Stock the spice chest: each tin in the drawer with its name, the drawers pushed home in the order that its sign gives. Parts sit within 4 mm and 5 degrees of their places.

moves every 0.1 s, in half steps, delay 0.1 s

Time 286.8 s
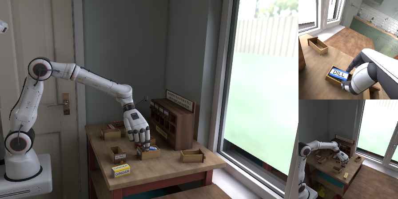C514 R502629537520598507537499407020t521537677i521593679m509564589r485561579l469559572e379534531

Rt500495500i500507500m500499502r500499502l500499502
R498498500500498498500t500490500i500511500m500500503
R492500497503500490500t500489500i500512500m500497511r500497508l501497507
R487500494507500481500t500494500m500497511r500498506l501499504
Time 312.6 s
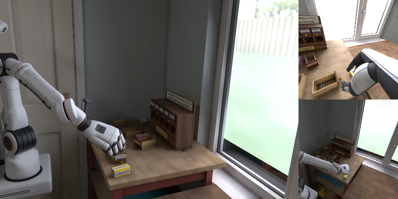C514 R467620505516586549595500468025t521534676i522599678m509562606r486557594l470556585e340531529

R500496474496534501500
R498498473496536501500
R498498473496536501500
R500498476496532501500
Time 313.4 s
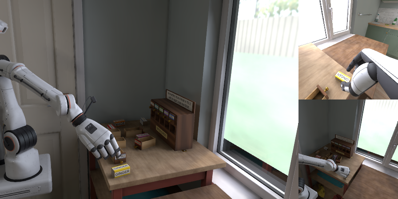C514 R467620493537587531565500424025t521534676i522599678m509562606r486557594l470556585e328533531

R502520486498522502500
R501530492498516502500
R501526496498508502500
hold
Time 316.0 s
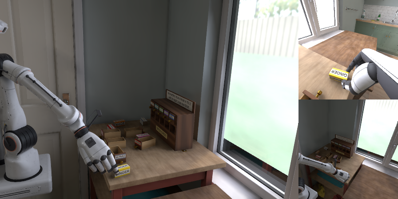C514 R468635490541588524552500415015t521541676i522593677m509561600r486557590l470556581e334531527

R496456524498502502500m500500496r500501496l501501497
R491440545497502504500m500500496r500501496l500501497
R490432565497504508500m500500496r500501496l500501497
R490432577497504510500m500500496r499501496l500501497
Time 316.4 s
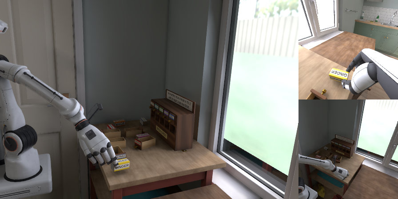C514 R467627495540589522550499414015t521542676i522593678m509562595r486558585l470557576e327533527

R490438579497504510500
R487438583497504510500m500502498r499502498l500501498
R487440583499504510500
R489438585499502510500
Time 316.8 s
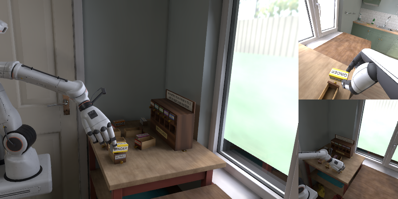C514 R464613512536592516546498411015t521542676i522593678m510562591r486559581l469559573e321535518

R489440585499502510500m500501499r500502499
R489442583499504510500
R487444585498504512500
R487446587498504512500
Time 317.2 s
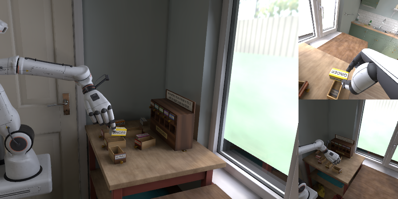C514 R461600530531594512542498409016t521542676i522593678m509564589r486561580l469559572e327534511

R488452591498504512500
R488474593498504512500
R488500593500504512500
R489540575500502510500
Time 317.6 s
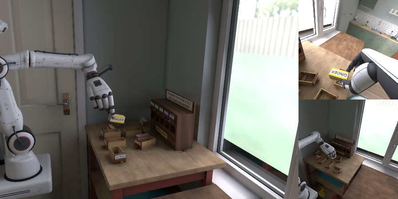C514 R457590549525597508538498408016t521542676i522593678m509564589r486561580l469559572e340531513

R492574551501502508500
R496588528
R498588514
R498566502
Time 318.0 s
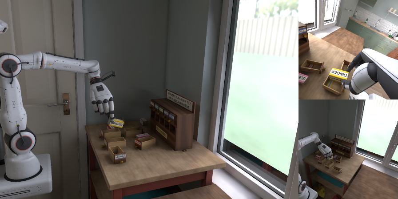C514 R455603562520598506536499407016t521542676i522593678m509564589r486561580l469559572e349530518

R498546498
R498524498
hold
R500498498500500500500
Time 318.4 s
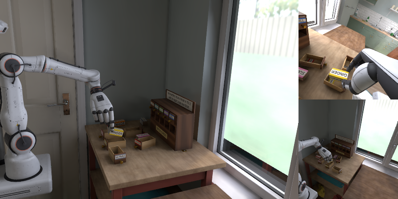C514 R455615562519598507536500407016t521542676i522593678m509564589r486561580l469559572e350529520

hold
R500502498
R498520500500502498500
R498538502499502496500
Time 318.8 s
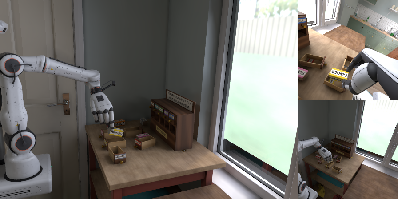C514 R455615562520598507536500407016t521542676i522593678m509564589r486561580l469559572e350529520

R498546502
R500546500
R498538498
R498526498
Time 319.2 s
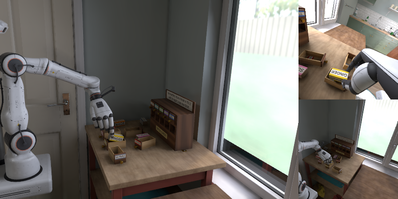C514 R455624562521598506536498407016t521542676i522593678m509564589r486561580l469559572e352529522

R502518500
R504514501
hold
hold
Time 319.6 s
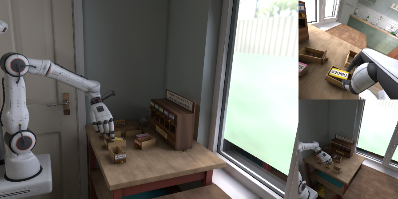C514 R455629563521598507536499407016t521542676i522593678m509564589r486561580l469559572e354529523

hold
Rt501507498i501493498
Rt501500500i500499500
Rt500499500i500501500
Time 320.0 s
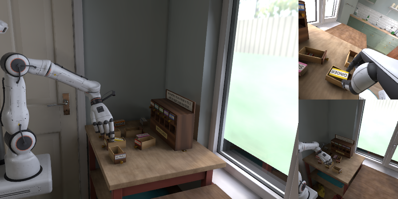C514 R455630563521598507536499407016t521541676i522594678m509564589r486561580l469559572e354529523

Rt500499500i500502500
Rt500498500i500502500
R498498498502500498500t500497500i500503500
R494500497505500491500t500491500i500508500m500498506r500497504l501498504
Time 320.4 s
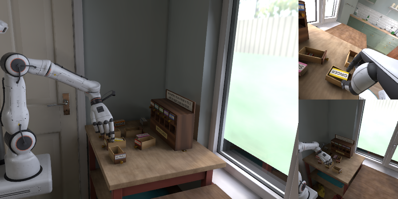C514 R455629563522597507536499407021t522538676i522597678m509564589r486561580l469559572e354529523

R489502494509500483500t500488500i500511500m500499508r500496505l500498504
R485500492510498477500t500490500i500508500m499499508r500498508l501496505
R485500490511498477500m499500509r500499505l501498507
R489508492509498483500m500499508r500500504
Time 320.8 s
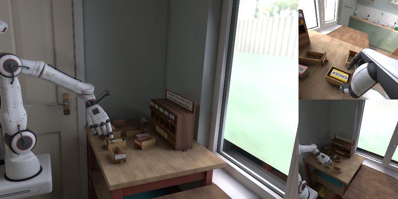C514 R453630562536592515536501407037t521526676i522607678m509562599r486557588l470555579e346530516

R494516497503498490500r500500503l500501504
R498522500503500496500r500500503l501500502
R500522498m500500501r500500503l501500502
R500514498r500500503
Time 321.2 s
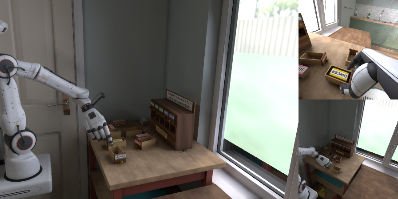C514 R453634562540590517537501407037t522526676i522607678m509562605r486557592l470555584e346530515

Rl500500501
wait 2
Rt500505500i500495500
hold
Rt500505500i500495500
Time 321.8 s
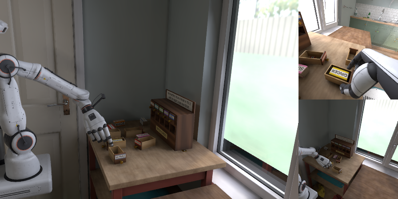C514 R453635562540590517537501407036t522527676i522606678m509562605r486557593l470555585e346530515

Rt500499500i500495500
Rt500503500
Rt501514497i501487497m500500497r500500497l501501497
Rt502526494i503478494m500499495r500500496l501501496
Rt502528493i503475493r500500496
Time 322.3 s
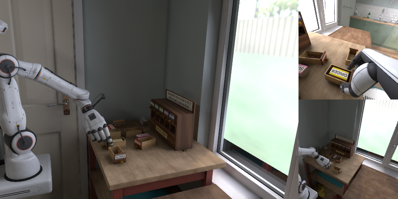C514 R453635562540590517537501407029t522531676i522601678m509562603r486557592l470556583e346530515

R500488498500500498500t502528493i503474493m500500495r500500496l501501496
R498472498501500494500t502527494m500500495r500500496
R501462504501500494500r500501496l501501497
R509464518m500500496r500501496l500501497
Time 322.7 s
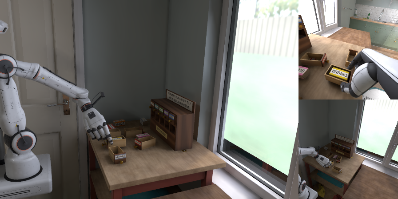C514 R453630562542589517537500407028t522532676i521600678m509561596r486558586l470557578e344530513

R523468538m500500496r500501496l500501497
R537470560
R547470576m500501497r499501497l500501497
R548474582502500498500
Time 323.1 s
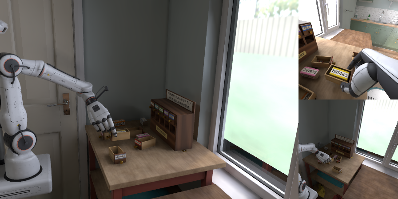C514 R459624572542589517537500407028t522532676i521600678m509561592r486558582l470558575e349530518

R550476586
R550476584m500502498r500502498
R550476584
R550478582
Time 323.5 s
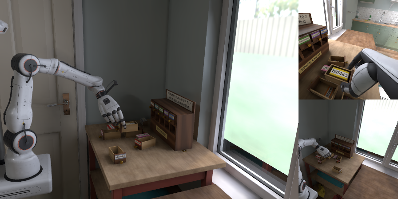C514 R471618593542589517536500407029t522532676i521600678m509564589r486560580l469559573e364531536

R552478583
R552478583
R551478578
R552478573
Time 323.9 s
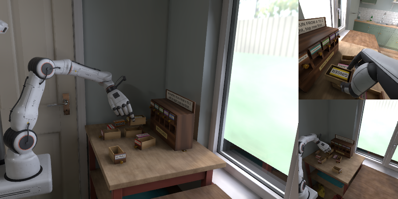C514 R482614612542589517536500407029t522532676i521600678m509564589r486560579l469559573e376538551

R548482558
R537490536
R525492520
R511494506
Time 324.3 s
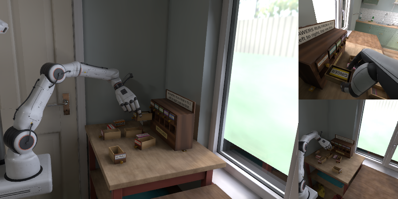C514 R491612622542589517536500407029t522532676i521600678m509564589r486560579l469559573e383544560

hold
hold
hold
hold
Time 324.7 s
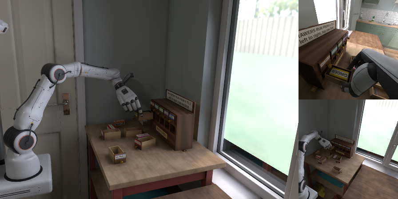C514 R491612622543589518537501407029t522532676i521600678m509564589r486560579l469559573e383544560

hold
R502496500
R506496503502500498500
R508496503
R508496501
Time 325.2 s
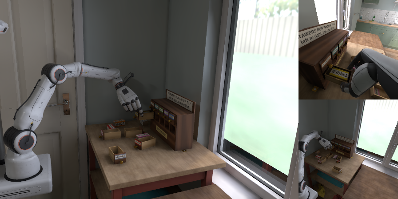C514 R492612623543588518537501407029t522532676i521600678m509564589r486560579l469559573e383544560

R510498501
R510498501
R508498501
R508496501
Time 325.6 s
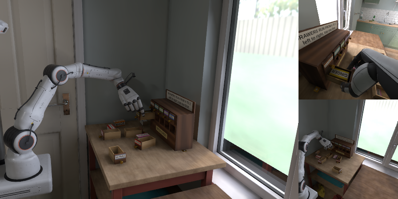C514 R495612623543588518537501407029t521532676i521601678m509564589r486560579l469559573e385546562

R512498502
R512498502
R512498502
R510496501
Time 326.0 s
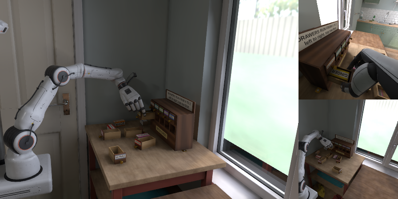C514 R497612624543588518537501407029t521532676i521601678m509564589r486560579l469559573e386547563

R510498501
R512496502
R512498502
R510498501
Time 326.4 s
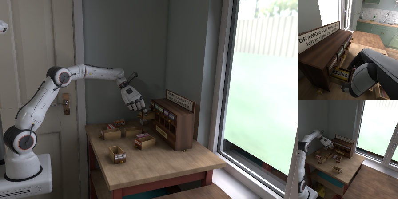C514 R499612625543588518537501407029t521532676i521601678m509564589r486560579l469559573e388549564

R510496501
R512496502
R512498504
R510498503
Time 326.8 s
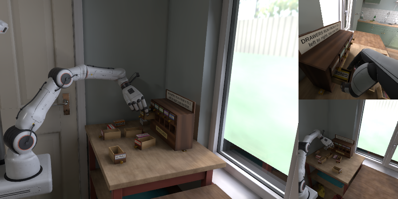C514 R501612626543588518537501407029t521532676i521601678m509564589r486560579l469559573e390550565

R510498501
R510496501
hold
R502498498
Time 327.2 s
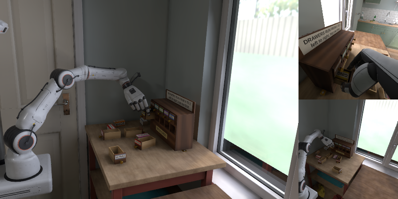C514 R503611627543588518536501407029t521532676i521601678m509564589r486560579l469559573e391552566

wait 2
Rt501514497i502487497
R498498498t500501500i500499500
Rt500499500i500501500
Rt500498500i500501500
Rt500498500i500501500
R494498497t500498500i500502500
R477500489500494500500t500493500i500508500m500499506r500500504l500499502
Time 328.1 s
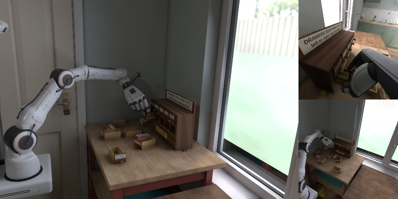C514 R503612627543588518537501407034t520529676i521604678m509564589r486560579l469559573e390551566

R456502481500488500500t501494500m500499508r500498505l501497508
R442502479502482500500t501495500i501504500m500500508r500497510l500499506
R438508483500478500500m500500508l500499503
R441516491500472500500m500499507r499500505l500500502
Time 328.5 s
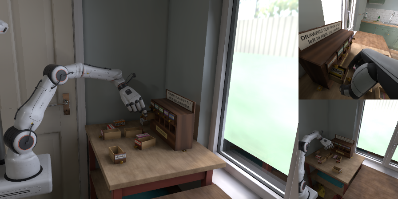C514 R495612624542588522545501411043t521523676i521611678m509563597r486558586l469557579e383544559

R449520502500468502500m500499506r500500503l500500502
R458516510500468502500r500500503l501500502
R469512516500470502500l501500502
R486506514500478502500r500500502l501500502
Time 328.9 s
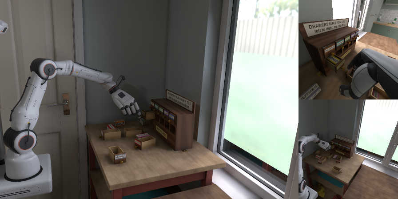C514 R483617626535588532566501425043t521522676i522611678m509562605r486557592l469557581e373536548

R500500510500488500500l500500502
R511498508l500499502
R519498507
R529498508l501499501
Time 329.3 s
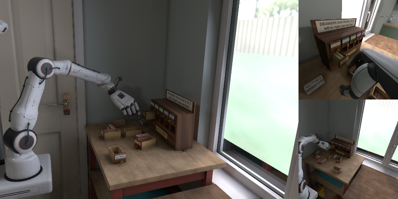C514 R482618629532588534572501431043t521522676i522611678m509562605r486557594l469556583e373536548

R541494512
R546496515i500502500
R546496517
R539496512i501503500
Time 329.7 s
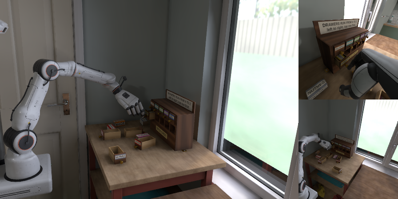C514 R490618631531589534572501430042t521522676i521609678m509562605r486557594l470555584e378539552

R527496508i501504501
R519496507
R518494505
hold
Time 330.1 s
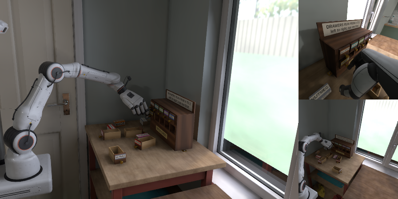C514 R496618634532589534572501430043t521522676i521610678m509562605r486557594l470555584e382542556

R504498499i502503500
hold
hold
R478496497500494500500t500504500i501499500
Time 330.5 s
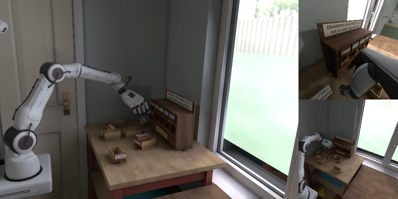C514 R497618634532588534572501430042t521522676i521609678m509562605r486557594l470555584e383542556

R454496499500486500500t500509500i500492500
R440496511500476502500t500503500i499498500
R440498525497468504500t501511499i501490499m500500498r500500497l500500498
R451498527495464503500t500503500i500497500m500500501r500499500l500500501
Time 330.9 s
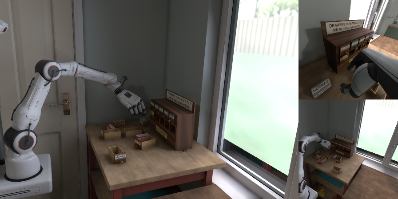C514 R487618637527589537580501440035t521528676i521606678m509562605r486557594l470555584e376538551

R464498523495464503500t500503500i500496500r500500501l500500501
R473496516495464503500t499501501i499498501
R480496511495464503500t501508499i501491499m500500498r500501498l500500498
R487496506495464503500t500501500i500499500m499500500r499500500l501500500
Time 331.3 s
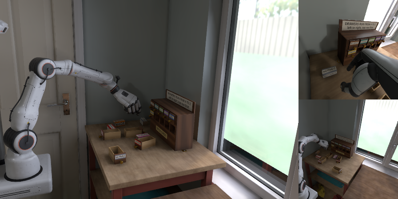C514 R480618642516591539592500461028t521532676i522601678m509562606r486557594l470555585e373536548

R491496505496462501500t500505499i500495499m499500500r500500499
R493496503498462502500t500497501i499502501r500500501l500500501
R495496503498464502500
R498496502496464501500
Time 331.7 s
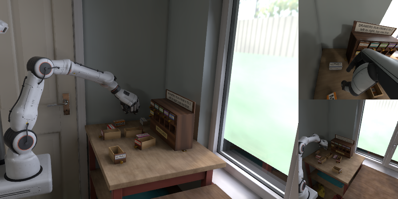C514 R477618644503593537600501491022t521536676i522597678m509562605r486557593l470555585e373535544

R497496504496464499500t500499500
R495496503496464499500
R495496503496464499500
R495496503496464499500
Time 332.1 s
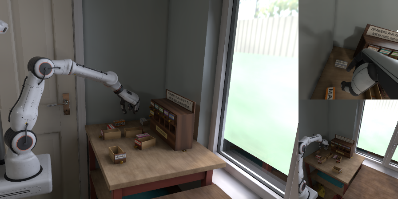C514 R475618645494594533599501516024t522534677i522599679m509562605r486557594l469555585e374535543

R495496503496462499500
R495498503496462499500
R495498505496464497500
R493498505498464498500
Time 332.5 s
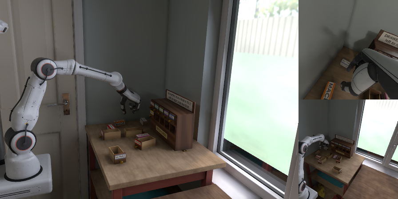C514 R474618646487596526590501543024t522534677i522599679m509562605r486557594l469555585e378536544

R493496505498464498500
R493498503496464497500
R493496505496464497500
R491498505498464498500
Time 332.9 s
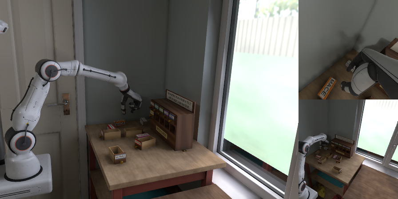C514 R473618647483597517573500568025t522534677i522599679m509562605r486557594l469555585e383539546

R491498505498462498500
R491498505498464498500
R493496505498464498500
R491498503498464498500
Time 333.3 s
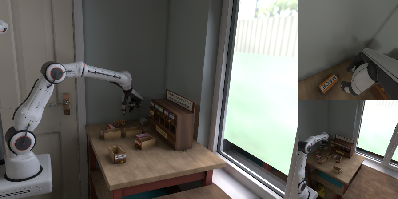C514 R471618648482598511554501584025t522534677i522599679m509562605r486557594l469555585e387541548

R491498503499464496500
R491498505499464496500
R491498505499464496500
R491500505499464496500
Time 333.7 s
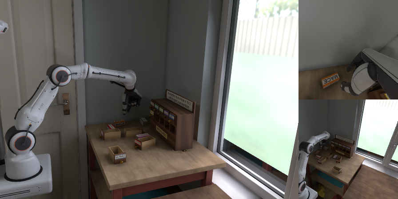C514 R469618649484599503525501597025t522534677i522599679m509562605r486557594l469555585e394546553

R489498504501464496500
R489498504501464496500
R491498503501464496500
R490498502501464496500
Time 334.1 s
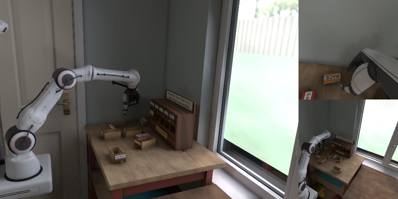C514 R467618651488599499497501600025t522534677i522599679m509562605r486557594l469555585e399551557

R490500502500464498500
R489502504501464496500
R491506507501464496500
R489512508503464496500
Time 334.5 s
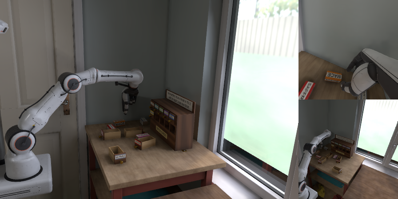C514 R466619652493600496470501595025t522534677i522599679m509562605r486557594l469555585e404558562

R489522508502466498500
R489528508500474498500
R491530509500484500500
R495516503500492500500
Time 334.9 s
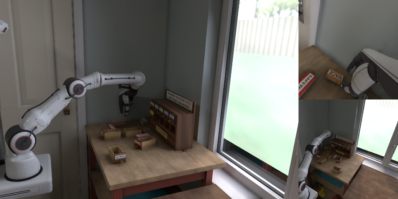C514 R464623654496600496450501587025t522534677i522599679m509562605r486557594l469555585e407563566

hold
R498496498
hold
hold
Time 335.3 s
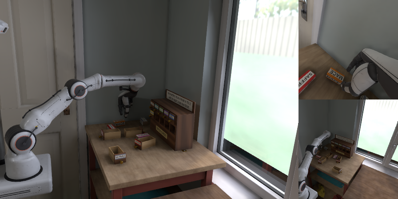C514 R463626655496600496447501585025t522534677i522599679m509562605r486557594l469555585e407565567

hold
hold
R499496496
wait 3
R498514498502502500500
